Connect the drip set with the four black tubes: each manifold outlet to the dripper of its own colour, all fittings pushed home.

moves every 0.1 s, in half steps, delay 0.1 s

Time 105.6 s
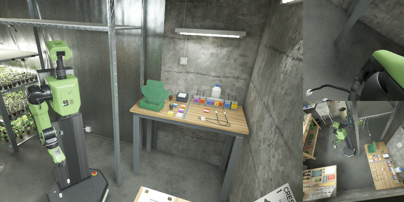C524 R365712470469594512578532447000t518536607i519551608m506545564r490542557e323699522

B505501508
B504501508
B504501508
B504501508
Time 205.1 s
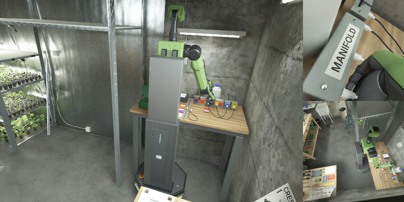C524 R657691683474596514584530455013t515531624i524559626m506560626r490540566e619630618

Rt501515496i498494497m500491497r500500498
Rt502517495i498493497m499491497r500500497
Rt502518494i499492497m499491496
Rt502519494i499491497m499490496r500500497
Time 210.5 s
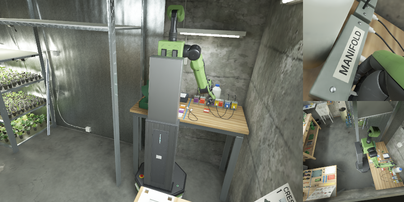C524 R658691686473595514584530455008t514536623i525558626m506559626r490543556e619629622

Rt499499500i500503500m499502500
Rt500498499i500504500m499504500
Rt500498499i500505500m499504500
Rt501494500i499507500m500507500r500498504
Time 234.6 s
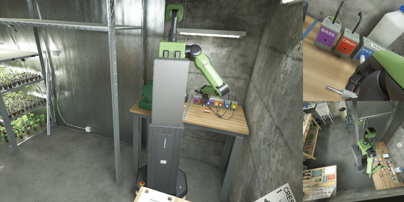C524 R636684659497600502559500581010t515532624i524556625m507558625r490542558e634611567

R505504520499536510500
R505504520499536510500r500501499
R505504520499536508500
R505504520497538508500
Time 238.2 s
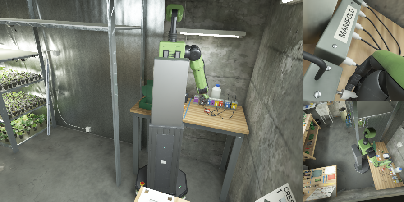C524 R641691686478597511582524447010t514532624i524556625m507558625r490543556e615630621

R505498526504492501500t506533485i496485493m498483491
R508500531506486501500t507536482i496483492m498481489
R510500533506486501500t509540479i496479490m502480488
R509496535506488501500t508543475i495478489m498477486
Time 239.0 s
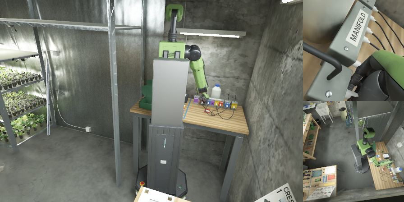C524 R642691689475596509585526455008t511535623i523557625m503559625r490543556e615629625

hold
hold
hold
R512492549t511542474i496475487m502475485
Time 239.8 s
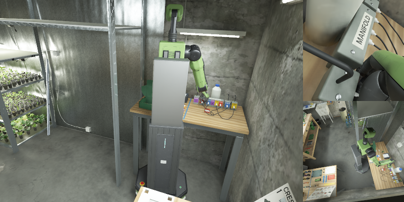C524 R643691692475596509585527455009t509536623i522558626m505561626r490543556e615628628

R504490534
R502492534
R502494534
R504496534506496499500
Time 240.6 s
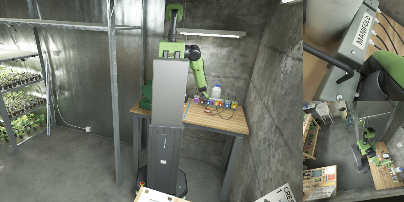C524 R643691693475596510585527455009t509536623i522558626m505561626r490543556e615628628

hold
R506496517
R505500505504496498500
R504500498
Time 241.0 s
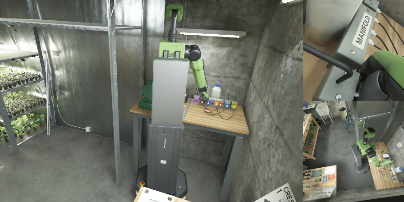C524 R643691692475596511585527455009t510536623i522558626m505561626r490543556e615628628

R503502494502498498500
R503502494
hold
R503502496
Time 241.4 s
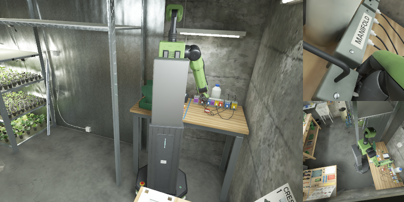C524 R643691692476596512586526457009t511535623i523558626m506560626r490543556e616629625

hold
Rt507535483i497481491m499481490
Rt502513496i499493498m500493497
R503502496t500499500i500501500m500501500
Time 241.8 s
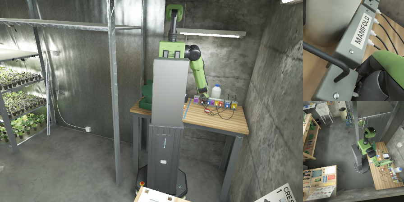C524 R643691692476596512586526457009t512535623i524557625m505560626r490543556e616629624

R504502498t500499499i499503500m501502500
Rt500498499i499504500m500504500
Rt500498499i499505500m500505500
Rt502492500i500510500m500509500r500498504
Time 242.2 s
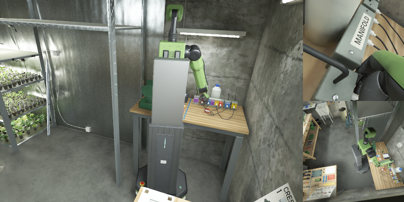C524 R643691691476596512586526457017t511530623i523561626m506563626r490543556e616629625

Rt503491501m500506500r500497506
Rt503493501i501506500r500497507
Rt502498501r500499506
R498494500t501501501
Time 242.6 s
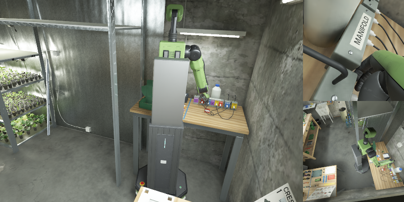C524 R644691691476596511586526457033t514522624i523569626m506570626r490540562e616629624

R497472492494500499500r500501503
R500446484490498497500t500502500
R522428483491494493500
R545424486496488486500
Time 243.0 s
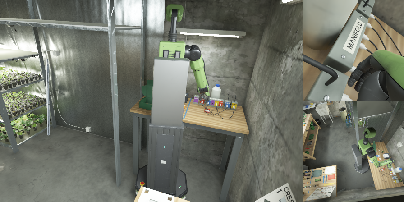C524 R644684689477597507587523456031t515523625i524570626m506570626r490540566e617628624

R561422488498484484500
R563422488500482482500
R561420490499480480500
R557416489499480480500
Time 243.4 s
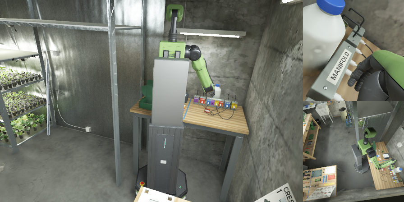C524 R656668686489599504593512467031t515524624i524570626m506570626r490540566e626625620

R551412487497478478500
R547412486497478478500
R541410487495476476500
R535410488495476476500
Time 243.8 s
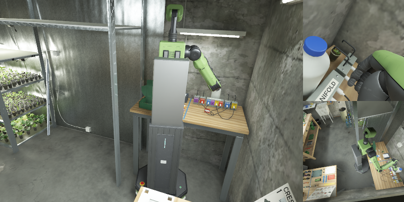C524 R667650684504600502598497481031t515524624i524570626m506570626r490540566e637618615

R527414487493478479500
R519424488494480481500
R509454493495488489500
hold
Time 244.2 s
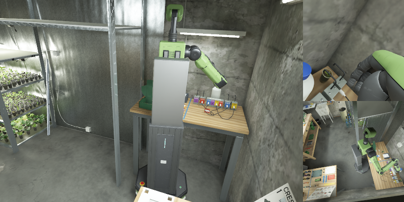C524 R673633681518598500598482497031t515524624i524570626m506570626r490540566e646610611

R500498500500500500500
hold
hold
Rt500496501i500505501m500496497
Rt500485502i498517502m499483486
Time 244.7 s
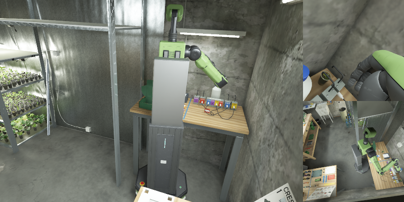C524 R673632681519598499598481498031t515524624i524570626m506570626r490540566e647609610

Rt500473500i496529500m499476469
Rt500469498i492530497m500478460
R500500500t501477497i494520496m501491467
Rt500487497i495509497m501500481
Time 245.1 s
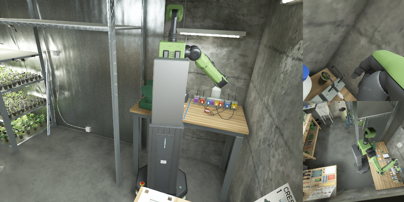C524 R673632681519598499598481498056t515500626i520597626m505545596r490540566e647609610

Rt500496499m501500490
R500500500
Rm500499497
hold
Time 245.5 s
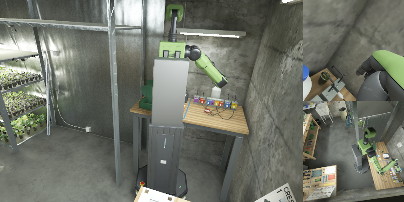C524 R673633681519598499598481498071t515488623i515604624m506544575r490540566e647609610

B500500501
B497500507
B491500520
B483499535
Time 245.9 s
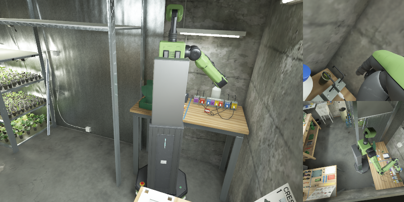C524 R672633682519598499598481499071t515488623i515604624m506544574r490540566e647609611

B477499550
R496496497 B472499560
B469498568
B466498575
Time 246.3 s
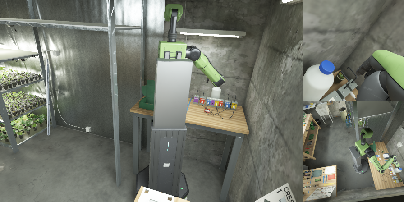C524 R657632691519598502597481513071t515488623i515604624m506544574r490540566e643609616

R500500502 B464497578
B464497577
B466498574
R500500498 B469498565
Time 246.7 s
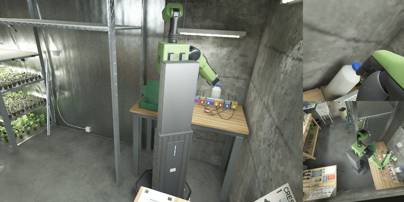C524 R631632700518598506592481535071t515488623i515604624m506544574r490540566e635609624

B473498558
B478499548
R500502502 B484499534
B491499519
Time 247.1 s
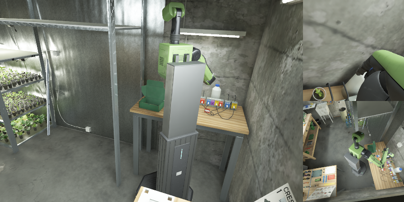C524 R613632702516598509585481549071t515488623i515604624m506544574r490540566e627609628

B498500509
R500500502 B505500510
B510500523
B515500539
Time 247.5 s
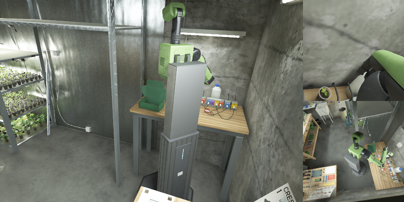C524 R608632704516598510584481552071t515488623i515604624m506544574r490540566e625609629

B520500552
R494500503 B524501562
B527501571
R496500501 B530502577
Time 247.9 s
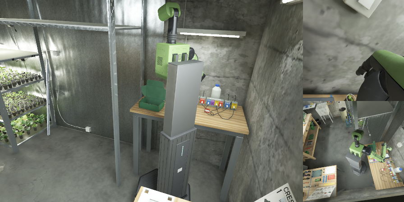C524 R580633719514598512575481563071t515488623i515604624m506544574r490540566e611609646

B532502581
B532502583
B532502582
B531502579
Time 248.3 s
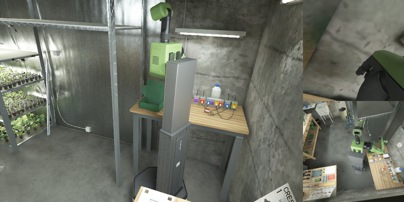C524 R535633733511598515559481579071t515488623i515604624m506544574r490540566e582609668

B529502574
B525502565
B521502555
B516501542
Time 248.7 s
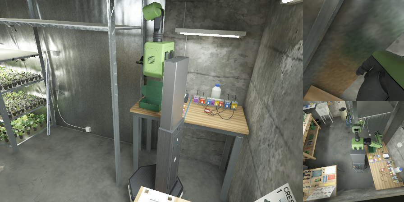C524 R493633736509598517542481589071t515488623i515604624m506544574r490540566e550609683

R504498498 B512501528
B506501514
R506500499
hold
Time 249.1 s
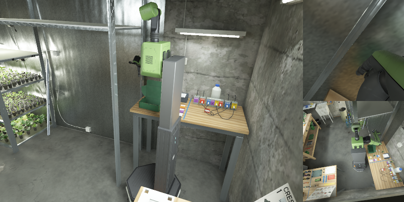C524 R478633736507598517535481592071t515488623i515604624m506544574r490540566e536609687

hold
hold
hold
hold
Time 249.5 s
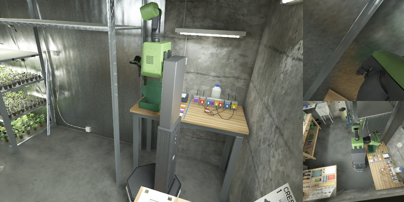C524 R479633736507598517536481591071t515488623i515604624m506544574r490540566e536609687

hold
hold
R499518510494512501500t500504501i500495501 B500500500
R497536521486522502500t500511501i500488501
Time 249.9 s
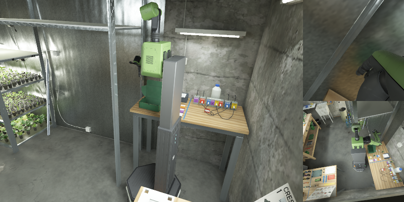C524 R479633736507598517536481591071t515488623i515604624m506544574r490540566e536609687

R495548523482528500500i500488501
R495548521482528500500t500512499i500492499
R496548517482528500500t500510494i500491490
R498546514482526498500t500512488i500489485
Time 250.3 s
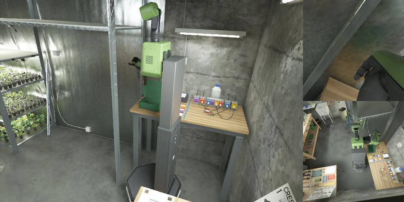C524 R478643740509600503554493584050t515502624i515590625m506544574r490540566e527612686

R497548510482526498500t501512484i501489483
R495550507482526498500t501511487i501491490
R496552502482526498500t502513493i502490496
R498552498481526496500t501510497i502490499
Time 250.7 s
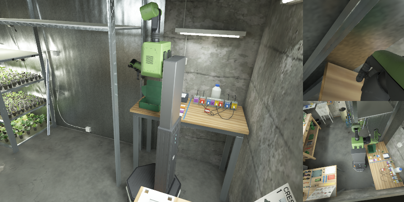C524 R477653741509599487569503573028t516517608i516575608m506544574r490540566e517613685

R501554494483528496500t501510499i501495500
R503554492483528496500i500495500
R502558486485528496500t499501499i500494498m500500499r500500499
R504558481485528496500t499495500i500497500m500500501r500499500
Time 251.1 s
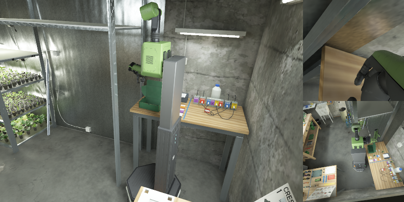C524 R477664739508596473582509557013t517528606i517567608m506544574r490540566e506611685

R507560475487526494500t500500501m500500501
R509558473491526493500t500502500i500497500m500500501
R510558468495526495500t501513495i502488494m500500497r500501498
R510554468497526494500t500501499i500499499m500500499r500501500
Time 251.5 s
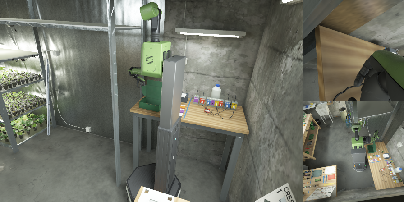C524 R478676734506593464592510539011t517527606i518564607m506543574r490540566e497609684

R510552468499524494500t500499501i499504502m500500501
R508546471501520496500t500496503m500500502r500500501
R506528481502512498500
Ri500501500
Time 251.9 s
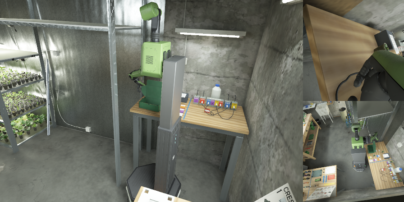C524 R480687727503593463597506524010t517529606i517565608m506543574r490541566e491606684

hold
R502500500
R502502498502502500500
R503516490508510497500
R505530479513518494500
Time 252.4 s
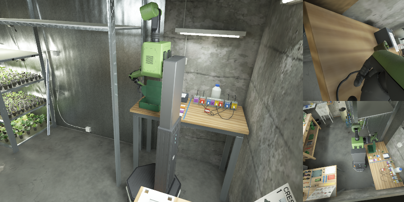C524 R480687727503593463597506523010t517529607i518565608m506543574r490541566e490606683

R507536473517524492500
R507536475519524494500
R505536477522524495500
R506534481522522495500
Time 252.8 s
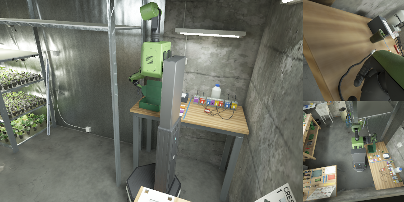C524 R481694723502596474600500509010t517529607i518565608m506543574r490541566e490609680

R502530486524522497500
R501528490524520499500
R501526492524518501500
R501522496520514501500
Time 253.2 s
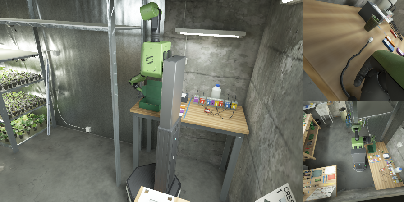C524 R482701720502599490600498493010t517529607i518565608m506543574r490541566e492614676

R501514496512508502500
hold
hold
R498500500500500500500t500504500i500496501
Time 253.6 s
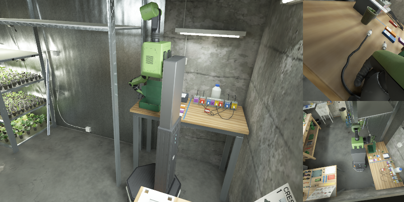C524 R482704720500600500599500486010t517529607i518565607m506543574r490541566e494617674

Rt500505500
Ri500495500
R500502498i501495500
Ri501495500
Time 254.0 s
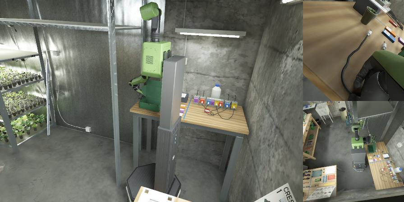C524 R482703720500600500599500485004t517533607i518562608m506543574r490541566e494617674

Rt500501500i500495500
Rt500502500i500495500
Rt500503500i500495500
Rt500503500
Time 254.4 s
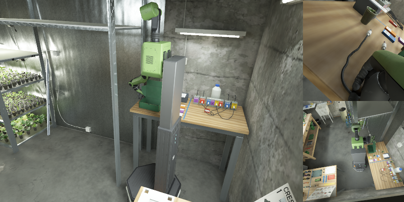C524 R482704720500600500599500485000t517535606i519556608m506543574r490541566e494617674

Rt500503500i500496500
Rt500503500i500496500
Rt500504500
Rt500504500i501495499
R500502500498498500500t500500499i500497499
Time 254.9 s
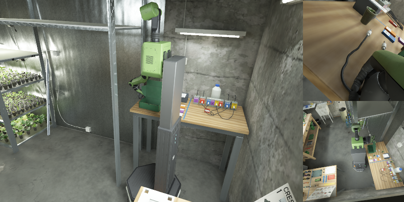C524 R482703720500600500599500485000t517538607i519553608m506543574r490541566e494617674

R499496504488490500500t501504497i501496497m500500499
R497486510476480501500t501508495i501492495m500500497r500500497
R496478513470474502500t501512494i502490494
R496474513470472504500i502490494m500500497r500500497
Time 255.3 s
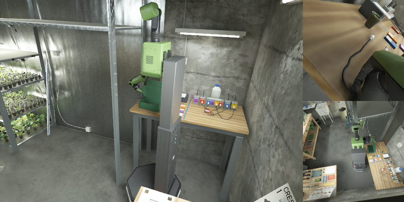C524 R482702721500599489600499495000t517537607i519552608m506543572r490541564e492614676

R497474510472472504500m500500497r500500497
R498472512472472506500m500500497
R498470512474470505500m500500497r500500497
R496466519476470505500m500500497r500500497
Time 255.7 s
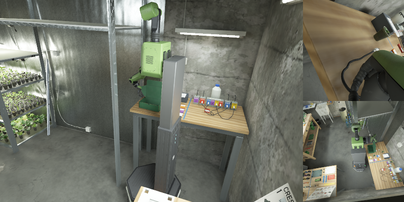C524 R481696723501595470599504515000t518538607i520552609m506543569r490541561e489608680

R499464520478468505500m500500497
R497458523478466505500m500500497r500501497
R499454524482464504500m500500497
R499450526486464504500m500501498
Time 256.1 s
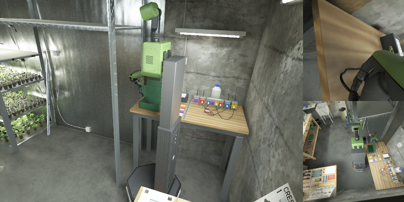C524 R481688726506590456592511536000t518538607i520552609m506543565r490541558e491607683

R501446526490462503500r500501499
R502438528494462503500m500501499
R504434528498462502500m500501499r500501499
R505432526502462504500
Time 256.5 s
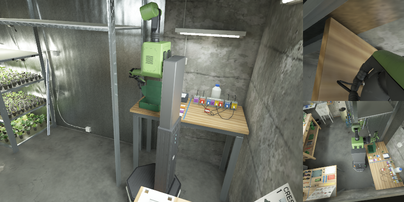C524 R482676732516587454579516559000t518538607i520552609m506544563r490542556e499610683

R505432522508462503500
R506430519512464502500
R506430515516464502500
R506432513518466502500
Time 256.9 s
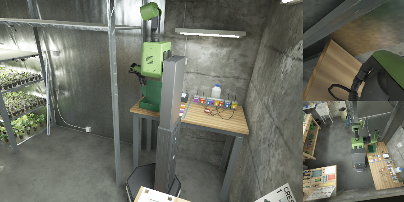C524 R483662737526590466560513579000t518538607i520552609m506545563r490543556e510613684

R505434509518466502500
R505436505520468501500
R502436502522468501500
R500434500522468501500
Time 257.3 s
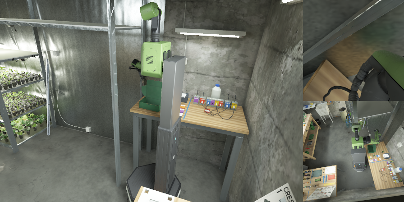C524 R485648740531594486539501592000t518538607i520552609m506545563r490543556e523612686

R498434496522468501500
R495436493525468503500
R491438489525470503500
R486438486523470505500
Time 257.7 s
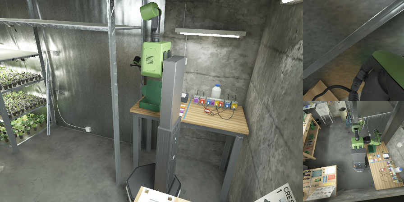C524 R484635740530595510517485597000t518538607i520552609m506545563r490543556e534609688

R482440484523470505500
R478440483521468505500
R471442481521468507500
R467442478521468509500
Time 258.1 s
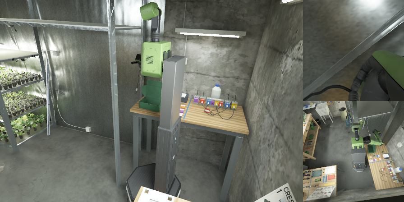C524 R480622738522593531496469595000t518538607i520552609m506545563r490543556e542602691

R465444476519468510500
R461444477517468510500
R459446475518468512500
R456446473518466512500
